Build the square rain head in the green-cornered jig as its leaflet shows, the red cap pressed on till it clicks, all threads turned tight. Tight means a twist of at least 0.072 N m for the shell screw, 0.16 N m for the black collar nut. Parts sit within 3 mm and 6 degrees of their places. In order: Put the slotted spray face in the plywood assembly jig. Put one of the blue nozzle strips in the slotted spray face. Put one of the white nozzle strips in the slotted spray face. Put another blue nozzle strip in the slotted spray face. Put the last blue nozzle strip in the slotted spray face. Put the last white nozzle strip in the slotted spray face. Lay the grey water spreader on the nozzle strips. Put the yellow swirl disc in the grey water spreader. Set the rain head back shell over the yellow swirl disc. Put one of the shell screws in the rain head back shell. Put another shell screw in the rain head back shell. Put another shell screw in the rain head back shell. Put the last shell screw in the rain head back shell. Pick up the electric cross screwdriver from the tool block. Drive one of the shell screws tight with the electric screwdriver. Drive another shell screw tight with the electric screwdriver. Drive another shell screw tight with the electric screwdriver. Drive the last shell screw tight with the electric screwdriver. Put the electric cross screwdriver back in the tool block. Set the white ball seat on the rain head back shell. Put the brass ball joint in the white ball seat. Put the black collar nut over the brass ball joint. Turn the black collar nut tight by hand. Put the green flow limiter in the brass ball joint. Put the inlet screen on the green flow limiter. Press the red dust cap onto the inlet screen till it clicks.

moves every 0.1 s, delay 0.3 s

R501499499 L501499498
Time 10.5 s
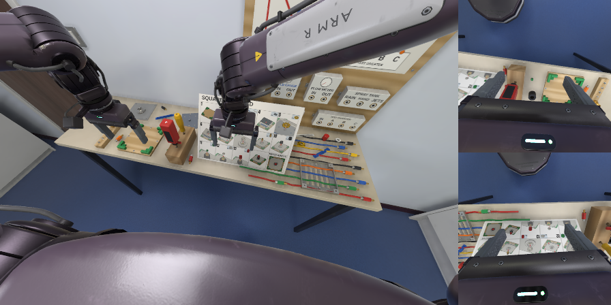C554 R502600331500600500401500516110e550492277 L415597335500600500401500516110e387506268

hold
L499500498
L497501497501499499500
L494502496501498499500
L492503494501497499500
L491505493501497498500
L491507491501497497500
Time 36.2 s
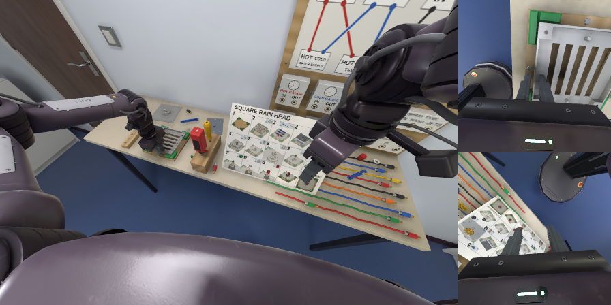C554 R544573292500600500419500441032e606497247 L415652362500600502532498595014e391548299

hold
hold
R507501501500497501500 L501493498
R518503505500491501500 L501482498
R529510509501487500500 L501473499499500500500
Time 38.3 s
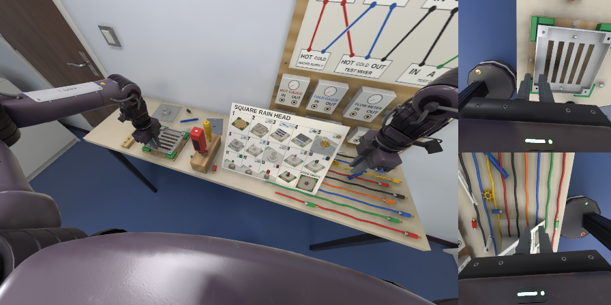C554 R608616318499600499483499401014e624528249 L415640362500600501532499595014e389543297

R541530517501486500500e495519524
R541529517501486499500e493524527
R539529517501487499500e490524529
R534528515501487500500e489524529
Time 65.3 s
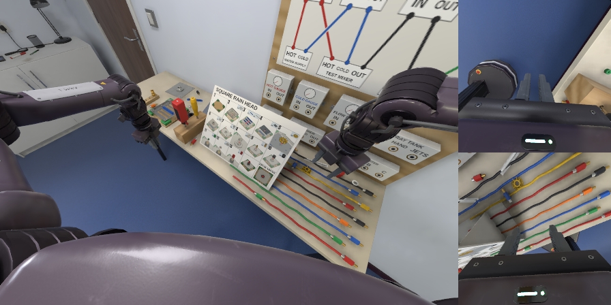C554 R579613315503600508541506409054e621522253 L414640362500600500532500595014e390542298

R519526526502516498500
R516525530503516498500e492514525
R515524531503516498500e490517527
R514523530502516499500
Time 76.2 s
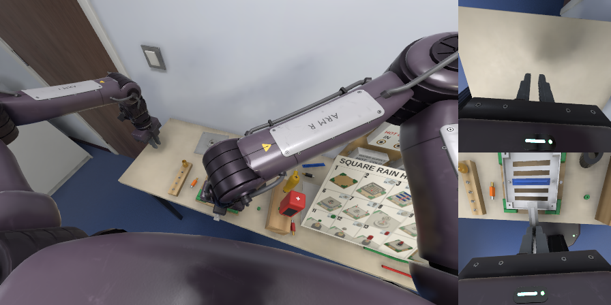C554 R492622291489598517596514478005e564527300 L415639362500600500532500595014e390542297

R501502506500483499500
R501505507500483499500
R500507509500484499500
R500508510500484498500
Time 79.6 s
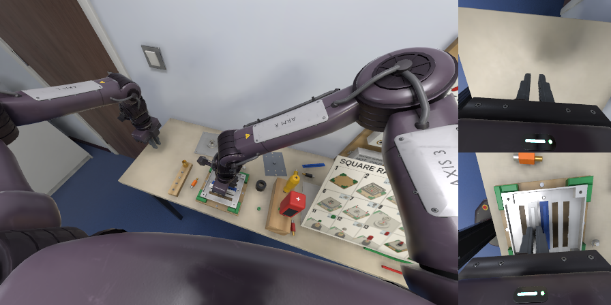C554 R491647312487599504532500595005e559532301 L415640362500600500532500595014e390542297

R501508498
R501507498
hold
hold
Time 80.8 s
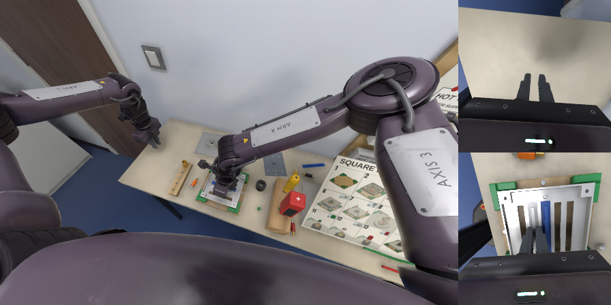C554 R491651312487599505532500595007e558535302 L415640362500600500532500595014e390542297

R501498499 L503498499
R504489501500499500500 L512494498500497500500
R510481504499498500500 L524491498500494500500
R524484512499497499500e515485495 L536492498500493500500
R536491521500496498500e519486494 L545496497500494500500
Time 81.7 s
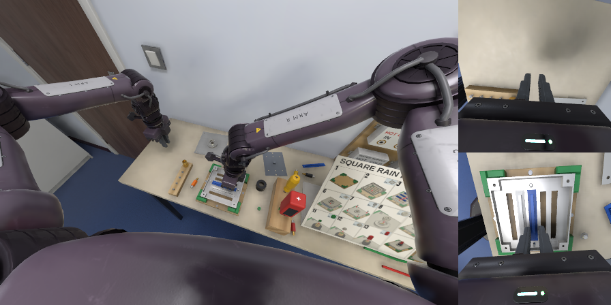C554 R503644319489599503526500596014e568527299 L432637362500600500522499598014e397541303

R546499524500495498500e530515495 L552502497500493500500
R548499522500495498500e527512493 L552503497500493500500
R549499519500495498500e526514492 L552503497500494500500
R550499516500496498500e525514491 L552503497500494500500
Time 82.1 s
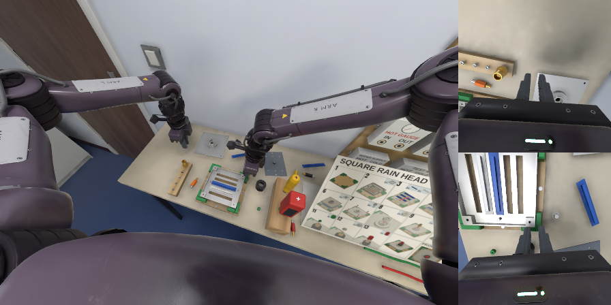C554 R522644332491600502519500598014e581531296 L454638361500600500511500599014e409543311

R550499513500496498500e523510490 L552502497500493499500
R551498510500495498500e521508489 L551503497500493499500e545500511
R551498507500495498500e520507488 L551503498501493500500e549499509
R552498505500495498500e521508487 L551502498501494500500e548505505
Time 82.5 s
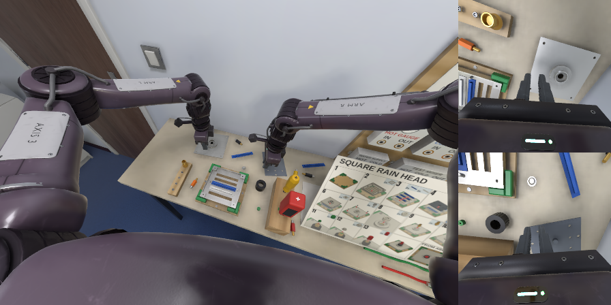C554 R543644340493600501512500599014e593535291 L477640360500600500501500600014e425545318

R552499503500495498500e518508488 L548504497500494500500e547510502
R551500501500495498500 L544505498500493500500e547512499
R549500500500495498500 L538507498500493500500e543512498
R546499501500496498500 L530509498500494499500
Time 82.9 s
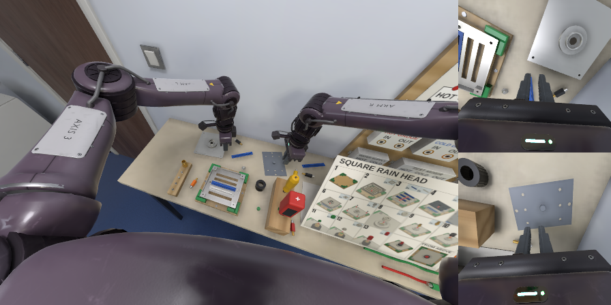C554 R566643344495600500504500600014e602538285 L499642360500600500491500600014e444546321

R539502501500496498500 L516513498501494499500
R530506501500495498500 L503516499501495499500
R517513499500496498500 L497511499
R504516499500497499500 L497504499
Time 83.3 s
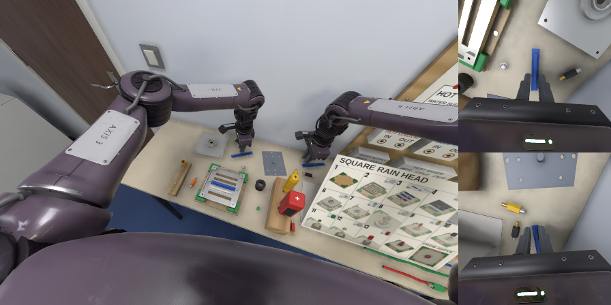C554 R587643344498600500497500600014e607537280 L515644359500600499481501598014e457550319

R499511499500498499500 L499499499500500500500
hold
hold
hold
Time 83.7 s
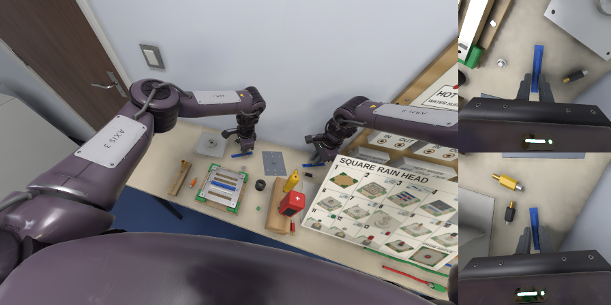C554 R594649344499600499491501600014e607540281 L515649359500600500477500597014e458552319

hold
hold
L497499499
R498498499
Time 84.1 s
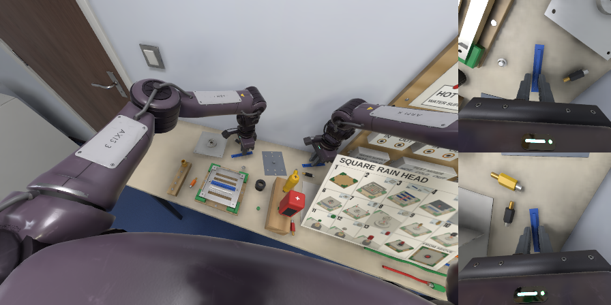C554 R594649345500600499491501600014e606540281 L515648359500600500478500597014e458552319

hold
R498498499
hold
hold
R499499499 L496506500
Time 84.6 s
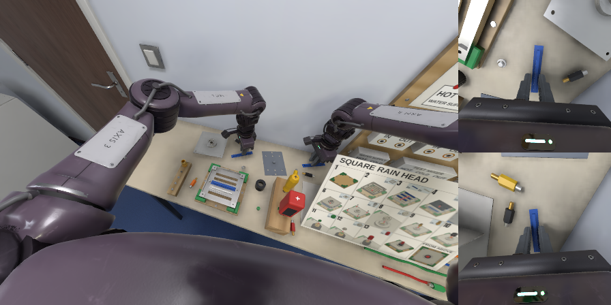C554 R593649345500600499491501600014e606540281 L515648359500600500478500597014e458552319

L495512501
L496513500e507507497
L498510499
L498506499
hold
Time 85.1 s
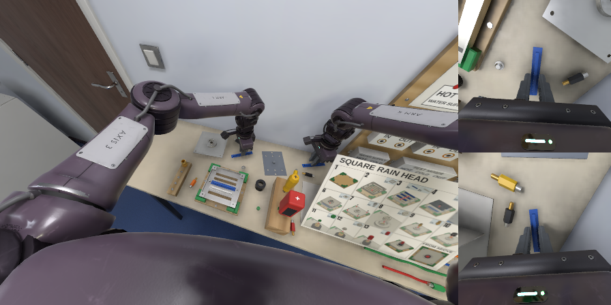C554 R593649345500600499491501600014e606540282 L514652360500600500478500597014e459554319

hold
hold
L499499498500499500486
hold
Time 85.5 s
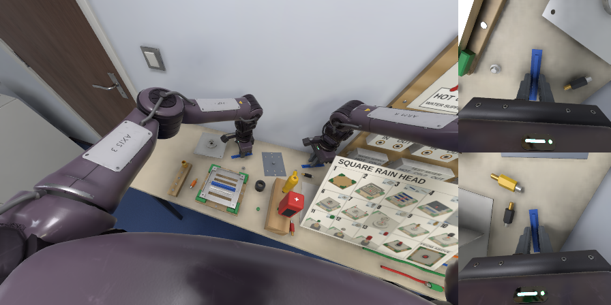C554 R593651345500600499491501600014e606541282 L514656360500600500478500597014e459557319

hold
hold
hold
hold
L498494499500502500500
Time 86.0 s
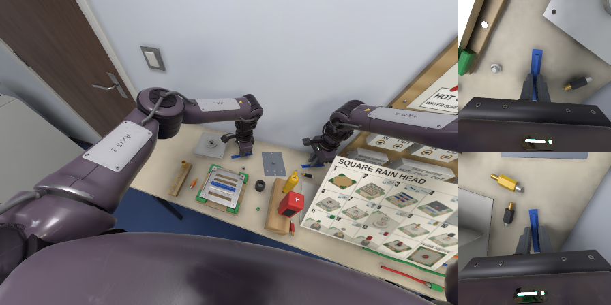C554 R593650345500600499491501600014e606541282 L514656360500600500477500597005e459557319

L498484499500504500500
L497473495500505500500
L494467488500507500500
L488470477500509500500
L481480463500509500500e466481503
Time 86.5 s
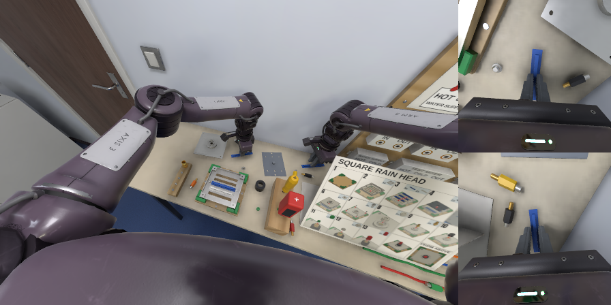C554 R593651345500600499491501600014e606541282 L514651360500600500481500598005e457553319

L477489455500509500500e467479500
L475494451499509500500e469483498
L475497451499509500500
L476499452499509500500
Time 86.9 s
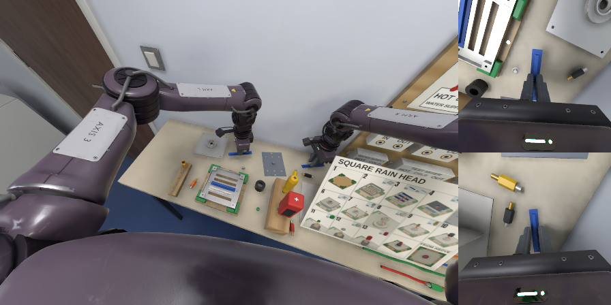C554 R593650345500600499491501600014e606541282 L508641348500600501493499600005e442543320

L477500453499509500500
L479500457500509500500
L481501461500509500500e485498497
L483502465499509500500
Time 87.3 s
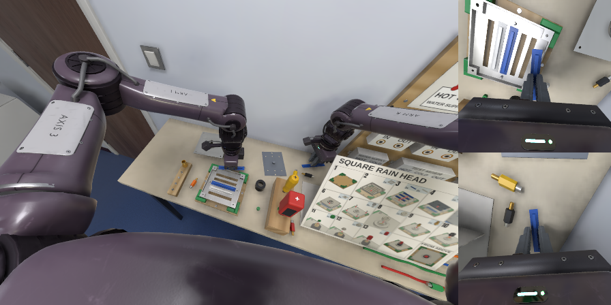C554 R593650345500600499491501600014e606541282 L498639327500600500507500600005e429540319

L486505472499509500500
L489510479500509501500
L494512488500508500500
L498513495500506500500
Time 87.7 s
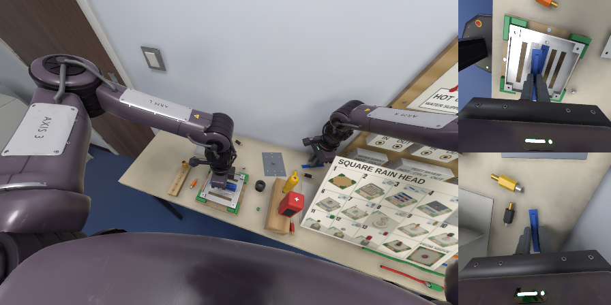C554 R593651345500600499491500600014e606541282 L491641311501600500521500598005e423541318

L499510498500504500500e501510501
L499504499e499508500
hold
L499500499
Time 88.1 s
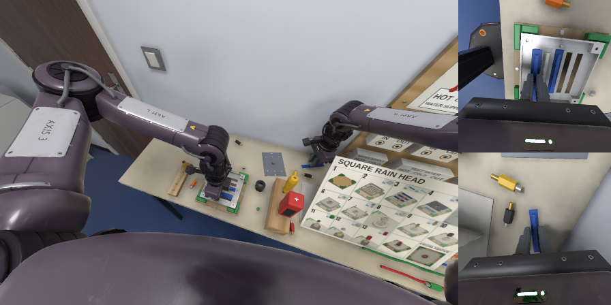C554 R593651345500600499491501600014e606541282 L488646307500600500532500595005e424545318

hold
R500503499501500500500 L499500499500499500500
R502509499 L500501499
R502512499 L500503499
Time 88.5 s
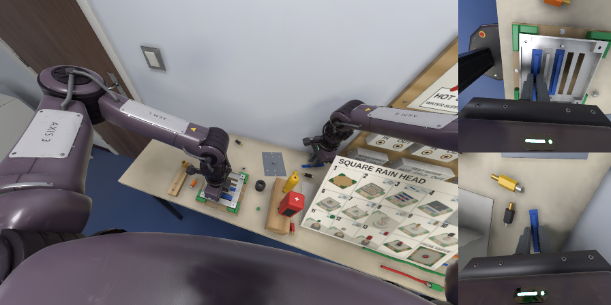C554 R593650345500600499491501600014e606541282 L489646307500600500533500595005e423545318

R500510499 L499504499
R499507499 L499505499
L499507499
L499509499
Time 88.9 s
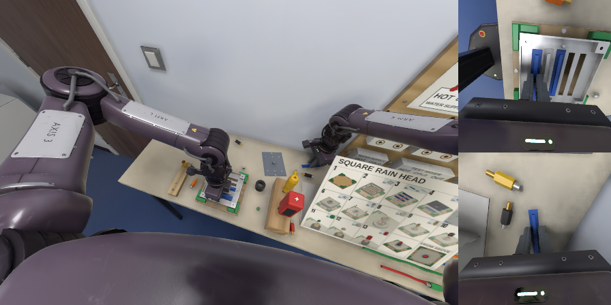C554 R594655345500600500491500600014e606544283 L488648307500600500532500595005e423546318

L500508499
L500505499
L499502499
hold
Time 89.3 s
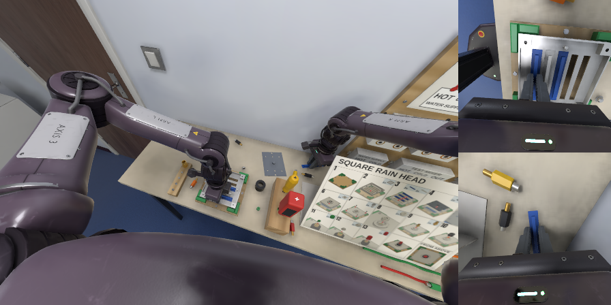C554 R594656345500600500491500600014e606544283 L489651307500600500532500595005e424548318

hold
R499499499500500499486 L499501499500500500510
L499501499500500500509
hold
hold
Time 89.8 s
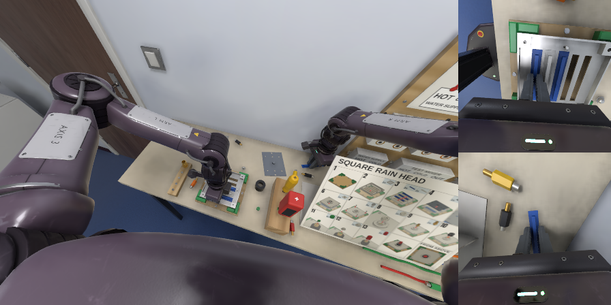C554 R594656345500600500491500600014e606544283 L489652307500600500532500595005e424549319

hold
hold
R498494499 L498495500500501500500
R496485498500501500500 L498484503500504500500
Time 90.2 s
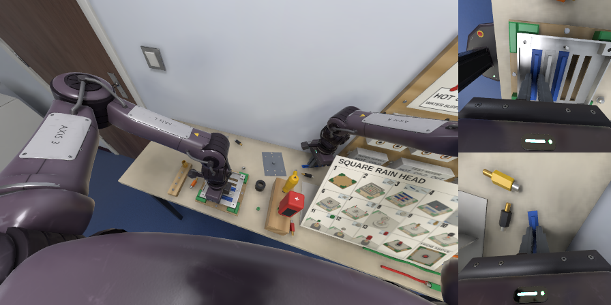C554 R594656345501600500491500600005e606544283 L489652307500600500532500595014e424549319

R485481497500503500500 L496479513500509500500
R469485494500504500500 L492482528500512500500
R456490492500505500500 L489486539500513500500e489485495
R448492492500505500500 L488488544500513500500e492485496
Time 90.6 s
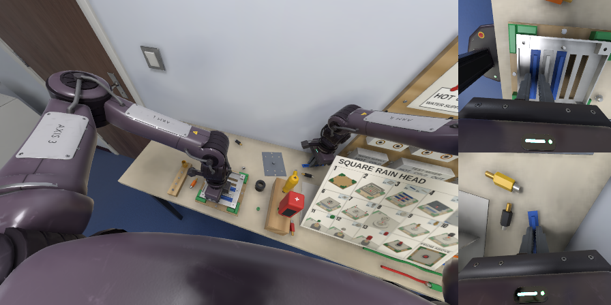C554 R593652345500600500492500600005e606541282 L488648308500600500536500593014e422545318

R446493491500505500500 L488489547500513500500
R446493491500505500500 L488489547500513500500
R447494490500505500500 L488489545500514500500
R446494490500505501500 L489489546501514500500
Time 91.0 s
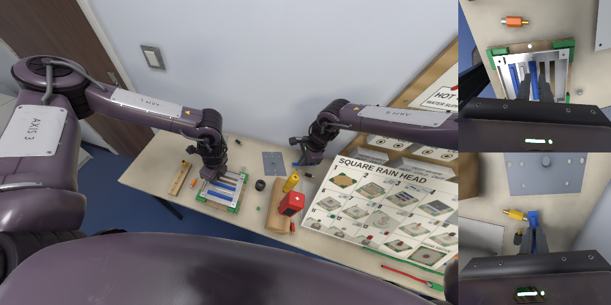C554 R574648342500600501500499600005e603540285 L484641326500600500554500584014e419539316

R446494490499505501500 L489490546501514500500e510491502
R447494491499504500500 L489490546500514500500
R447494490500504500500 L489491545501513500500
R446494490500505500500 L489494542501513500500
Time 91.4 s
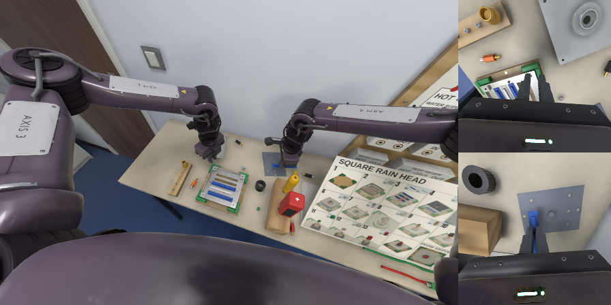C554 R550645338500600500508500600005e594541291 L479637347500600500570500571014e420536316

R447494491500505500500 L491497536501514500500
R447495491500505500500 L493502529500514500500
R449495491500505501500 L496503519500511500500
R453495491501505501500e464502508 L499501507501505500500
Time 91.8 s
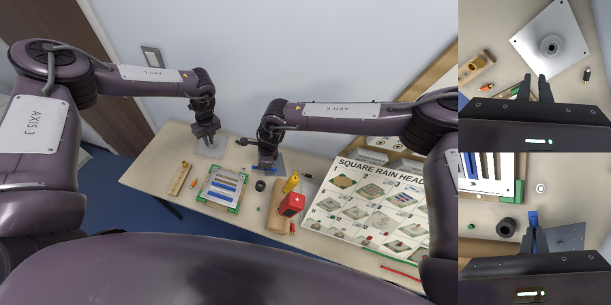C554 R526643334500600500515500599005e581543298 L474634366500600500583500555014e427535317

R458496492501505500500
R463497492500504500500 L500498498
R470500494500505500500e470498503
R479507496500505500500e474497501
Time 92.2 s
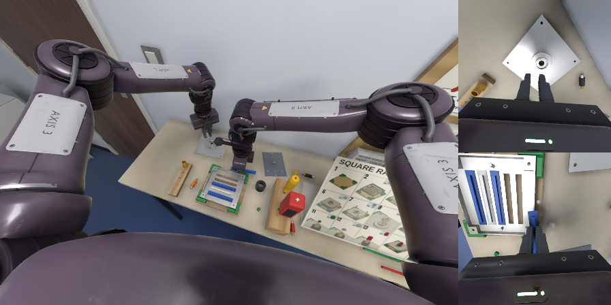C554 R505640330500600500522500598005e565542302 L473634373500600499590500544014e430535318

R487511498500504501500e485504501
R496513498500503501500
R500510499501502500500
hold
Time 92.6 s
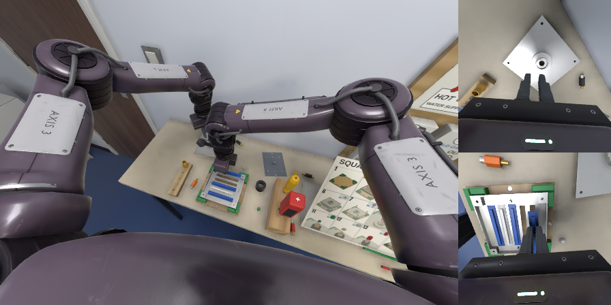C554 R493643329500600499529500596005e555543303 L473635374500600500590500545014e431535318

hold
hold
hold
hold
